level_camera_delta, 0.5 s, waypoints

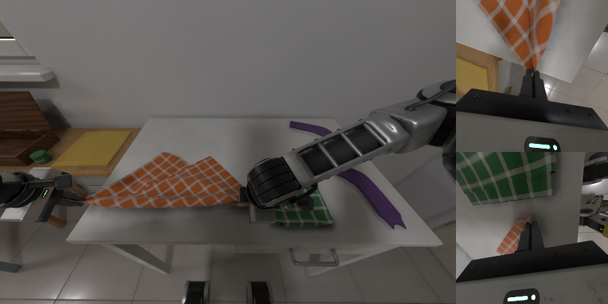R 71 398 201, 1 95 31, -1 31 -95, 2. L -422 398 204, 0 95 31, -1 31 -95, 3. Base. Head 0 45. Camera 593, 0 71 71, 100 0 0

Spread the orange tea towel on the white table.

R500523466499500500534 L500523467494500500501 B500500500 E500499
